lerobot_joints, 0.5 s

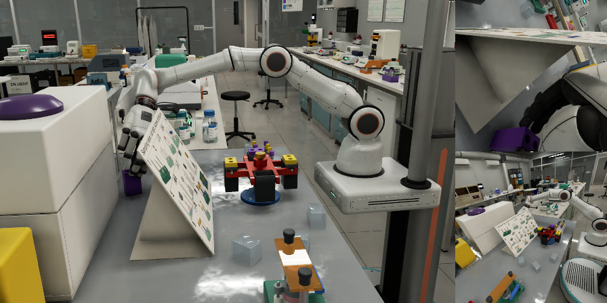R joints 7 49 55 19 88 -156, 811 61 932, 39 9 -91, -21 98 1, 32, tips 21 36 177, 34 86 179, 9 92 178, -14 57 94, -31 56 85. Torso joints 449. Base. Camera 652 1279 1374, -10 -94 -31, -99 11 -2
{"j1.pos": 7.3, "j2.pos": 49.2, "j3.pos": 54.8, "j4.pos": 19.3, "j5.pos": 88.2, "j6.pos": -155.6, "grip.pos": 24, "thumb_x.pos": 20.9, "thumb_y.pos": 35.8, "thumb_z.pos": 176.9, "index_x.pos": 33.9, "index_y.pos": 86.4, "index_z.pos": 178.7, "middle_x.pos": 9.0, "middle_y.pos": 91.9, "middle_z.pos": 177.7, "ring_x.pos": -13.7, "ring_y.pos": 56.6, "ring_z.pos": 93.9, "little_x.pos": -30.5, "little_y.pos": 55.6, "little_z.pos": 84.8, "t1.pos": 449.0, "forward.pos": 0.0, "left.pos": 0.0, "turn_left.pos": 0.0}

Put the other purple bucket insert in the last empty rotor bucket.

{"j1.pos": 7.4, "j2.pos": 49.0, "j3.pos": 54.1, "j4.pos": 18.8, "j5.pos": 89.0, "j6.pos": -155.4, "grip.pos": 9, "thumb_x.pos": 22.3, "thumb_y.pos": 56.3, "thumb_z.pos": 172.4, "index_x.pos": 31.9, "index_y.pos": 78.6, "index_z.pos": 175.0, "middle_x.pos": 8.0, "middle_y.pos": 83.2, "middle_z.pos": 175.0, "ring_x.pos": -13.7, "ring_y.pos": 57.1, "ring_z.pos": 87.2, "little_x.pos": -29.0, "little_y.pos": 57.0, "little_z.pos": 78.2, "t1.pos": 449.0, "forward.pos": 0.0, "left.pos": 0.0, "turn_left.pos": 0.0}
